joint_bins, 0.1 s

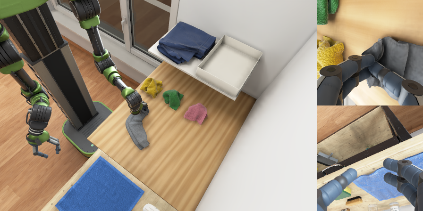R joints 13 -13 144 -43 -107 -95, 376 -362 231, 41 -11 -91, 33 94 4, 37, tips 0 -27 146, 12 27 146, -12 27 146. L joints -13 3 95 -1 -99 107, 469 226 39, -5 66 -75, 6 -75 -66, 0, tips 0 6 146, 12 -2 146, -12 -5 148. Torso joints 672. Base. Camera 953 -297 1241, -30 43 -85, 77 64 5

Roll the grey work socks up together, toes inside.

128 128 128 128 128 128 75 128 128 128 128 128 128 128 128 128 121 131 120 119 129 135 0 128 128 128 128 128 128 128 128 128 128 128 128 128
